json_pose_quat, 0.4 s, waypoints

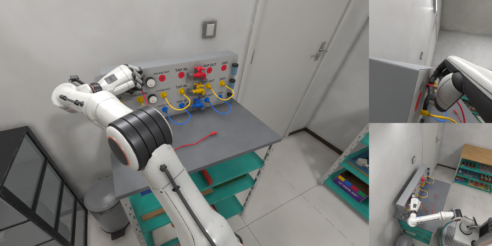R 776 21 231, 47 -65 -60, -7 -71 71, 0, tips 20 52 154, 26 78 157, 9 64 89, -14 62 79, -31 59 72. Base. Head -23 38. Camera 19 123 586, 72 -31 -62, -40 -92 0
{"arm": {"position": [0.776, 0.021, 0.231], "rotation": [0.379, 0.892, 0.062, 0.238], "gripper": 0.000, "thumb": [0.020, 0.052, 0.154], "index": [0.026, 0.078, 0.157], "middle": [0.009, 0.064, 0.089], "ring": [-0.014, 0.062, 0.079], "little": [-0.031, 0.059, 0.072]}, "base": [0.000, 0.000, 0.000], "head": [-0.409, 0.672]}

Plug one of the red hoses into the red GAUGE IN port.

{"arm": {"position": [0.776, 0.021, 0.232], "rotation": [0.379, 0.892, 0.063, 0.237], "thumb": [0.023, 0.061, 0.149], "index": [0.028, 0.069, 0.152], "ring": [-0.015, 0.062, 0.079], "little": [-0.031, 0.060, 0.072]}, "head": [-0.398, 0.674]}
